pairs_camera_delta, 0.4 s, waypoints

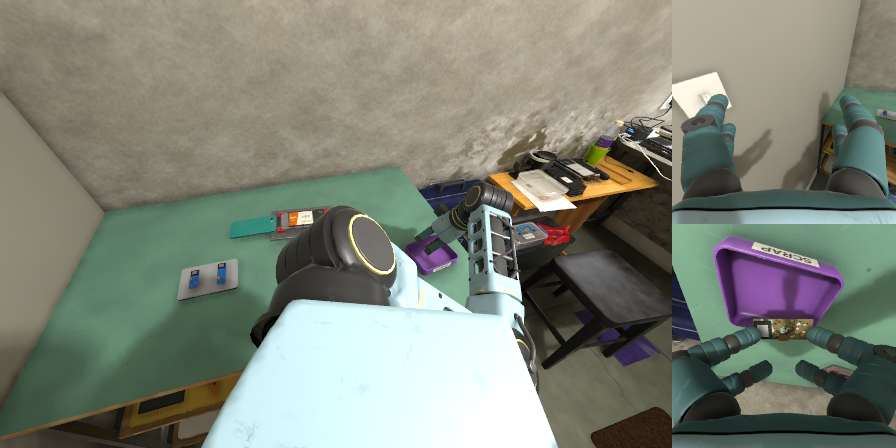R 257 45 723, -22 41 89, -79 45 -41, 40, tips 19 -28 112, 19 28 112, -19 19 107, -19 -20 107. L -358 422 -173, -79 -38 48, 61 -47 64, 112, tips 19 66 131, 19 -66 131, -19 -66 131, -19 66 131. Base. Head -85 45. Camera 614, 0 -71 -71

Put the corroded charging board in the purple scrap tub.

R: position x=+18 y=+10 z=+2 rotation rx=+0.0 ry=+0.0 rz=+3.0 grip=-15 thumb thumb_x=+0 thumb_y=+7 thumb_z=-4 index index_x=+0 index_y=-10 index_z=-7 middle middle_x=+0 middle_y=+0 middle_z=+0 ring ring_x=+0 ring_y=+0 ring_z=+0 | L: position x=+0 y=+0 z=+0 rotation rx=+0.0 ry=+0.0 rz=-0.1 | base forward=+0 left=+0 turn_left=+0.0
